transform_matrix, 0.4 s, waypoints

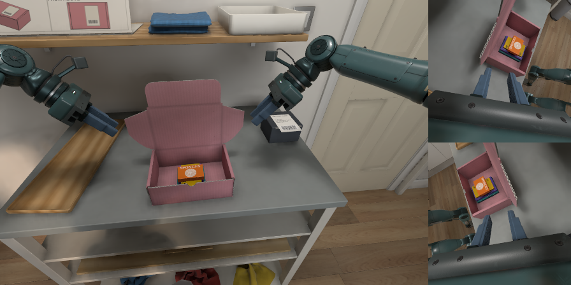R 573 -192 1016, 7 62 -78, 97 -22 -9, 32. L 571 185 1018, 6 -63 -77, -97 -22 10, 32. Base. Head -8 38. Camera 115 -12 1301, 78 -11 -62, -14 -99 0
right matrix: 0.226 0.971 0.073 0.573 0.751 -0.221 0.622 -0.192 0.620 -0.086 -0.780 1.016; gripper: 0.032
left matrix: 0.230 -0.971 0.063 0.571 -0.743 -0.217 -0.633 0.185 0.628 0.098 -0.772 1.018; gripper: 0.032
base: 0.000 0.000 0.000
head: -0.139 0.663

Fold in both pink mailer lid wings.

right matrix: 0.005 1.000 0.005 0.611 0.717 -0.007 0.697 -0.192 0.697 0.000 -0.717 1.007
left matrix: 0.001 -1.000 -0.018 0.612 -0.703 0.012 -0.711 0.184 0.711 0.013 -0.703 1.010
